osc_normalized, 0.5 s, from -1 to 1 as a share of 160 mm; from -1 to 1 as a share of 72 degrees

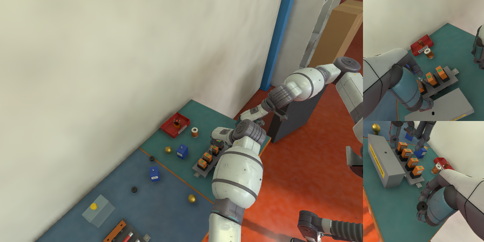R 594 -258 72, 0 1 -100, 94 34 0, 21, tips 21 36 153, 33 79 154, 8 77 154. L 678 -80 121, 1 -1 -100, -96 29 -1, 45, tips 22 -14 153, 21 -104 155, 9 -55 90. Base. Camera 555 453 923, 35 -57 -74, -90 -42 -10

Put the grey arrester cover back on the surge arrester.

[0.000, 0.000, 0.000, 0.000, 0.000, 0.000, 0.91, 0.000, 0.000, 0.000, 0.000, 0.000, 0.000, 0.000, 0.000, 0.000, -0.263, 0.143, -0.061, 0.000, 0.000, 0.013, 0.20, 0.000, 0.000, 0.000, 0.000, 0.009, 0.000, 0.000, 0.001, 0.007, 0.000, 0.000, 0.000]
